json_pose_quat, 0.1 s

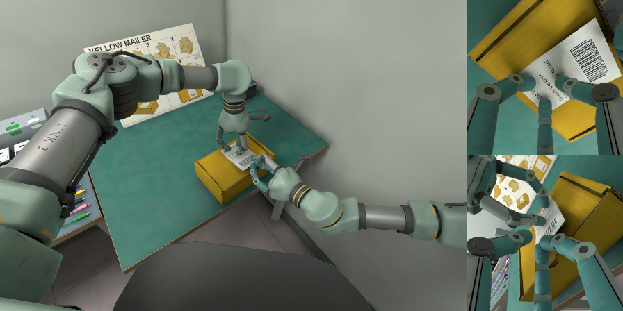R 510 -5 894, 67 70 -24, -17 -18 -97, 9, tips 0 -26 146, 6 -2 144, -5 -2 145. L 581 64 889, -6 -3 -100, -78 -62 6, 28, tips 0 22 146, 19 -11 146, -19 -11 146. Base. Head 7 50. Camera 100 9 1423, 64 8 -77, 13 -99 0
{"right": {"position": [0.510, -0.005, 0.894], "rotation": [0.572, -0.732, 0.292, -0.228], "gripper": 0.009, "thumb": [0.000, -0.026, 0.146], "index": [0.006, -0.002, 0.144], "middle": [-0.005, -0.002, 0.145]}, "left": {"position": [0.581, 0.064, 0.889], "rotation": [0.025, 0.901, -0.433, -0.018], "gripper": 0.028, "thumb": [0.000, 0.022, 0.146], "index": [0.019, -0.011, 0.146], "middle": [-0.019, -0.011, 0.146]}, "base": [0.000, 0.000, 0.000], "head": [0.126, 0.869]}

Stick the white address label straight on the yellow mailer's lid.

{"right": {"position": [0.504, -0.012, 0.895], "gripper": 0.013, "thumb": [0.000, -0.027, 0.146], "index": [-0.006, -0.004, 0.138], "middle": [0.009, -0.005, 0.137]}, "left": {"position": [0.580, 0.065, 0.880], "rotation": [0.028, 0.900, -0.434, -0.022], "gripper": 0.035, "index": [0.025, -0.015, 0.149], "middle": [-0.019, -0.017, 0.148]}}
